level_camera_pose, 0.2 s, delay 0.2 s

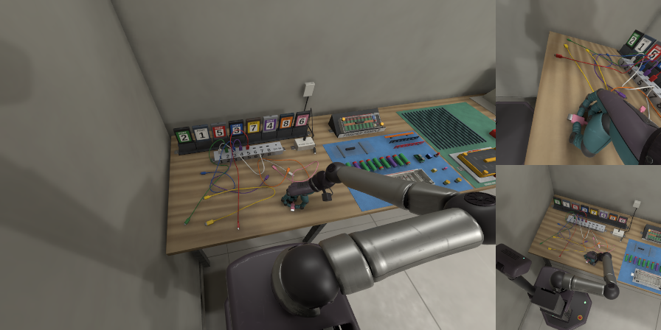R 184 766 367, -9 95 -29, -96 0 29, 5, tips 18 33 107, 19 60 108, 7 45 62, -10 43 56, -22 42 51. Base. Camera 762, 0 79 61, 100 0 0
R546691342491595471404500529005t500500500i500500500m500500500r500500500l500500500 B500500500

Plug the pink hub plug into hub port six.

R546692342t500499500i500501500m500499501l501499501
